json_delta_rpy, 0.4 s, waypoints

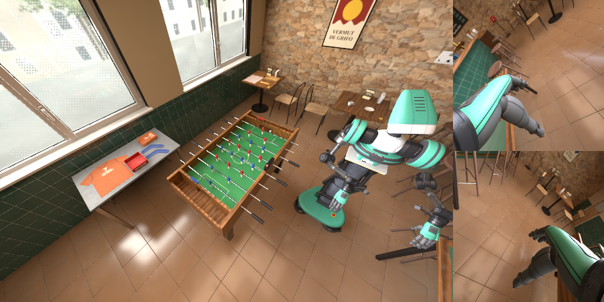R 480 -65 259, 4 0 -100, 100 0 4, 96, tips 15 -12 123, 21 106 124, 4 106 125, -13 107 122, -28 104 102. L 402 370 253, 3 0 -100, -100 0 -3, 96, tips 15 12 123, 21 -106 124, 4 -106 125, -13 -107 122, -28 -104 102. Base. Camera 1324 -382 1436, -49 -45 -74, -62 78 -6

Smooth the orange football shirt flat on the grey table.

{"right": {"position": {"x": 0.6, "y": 0.1, "z": -0.3}, "thumb": {"thumb_x": -0.1, "thumb_y": 0.1, "thumb_z": 0.0}}, "left": {"position": {"x": 0.6, "y": -0.1, "z": -0.2}, "thumb": {"thumb_x": -0.1, "thumb_y": 0.0, "thumb_z": 0.0}, "ring": {"ring_x": -0.1, "ring_y": 0.0, "ring_z": 0.0}, "little": {"little_x": -0.1, "little_y": 0.0, "little_z": 0.0}}, "base": {"forward": 68.0, "left": 0.0, "turn_left": 0.0}}
